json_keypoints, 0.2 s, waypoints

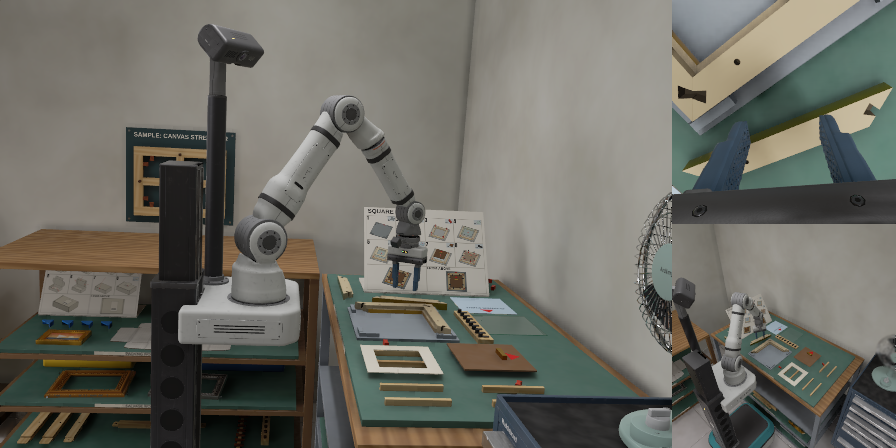R 492 198 90, 0 0 -100, -86 51 0, 53. Base. Camera 115 -1639 567, 8 98 -16, 100 -8 5
{"arm": {"points": [492.0, 198.2, 209.8, 523.6, 179.0, 89.9, 460.9, 216.2, 89.6]}, "base": [0.0, 0.0, 0.000]}

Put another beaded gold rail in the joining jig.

{"arm": {"points": [500.8, 209.5, 210.3, 522.0, 179.8, 90.3, 479.8, 239.2, 90.2]}, "base": [-0.2, 0.0, 0.000]}
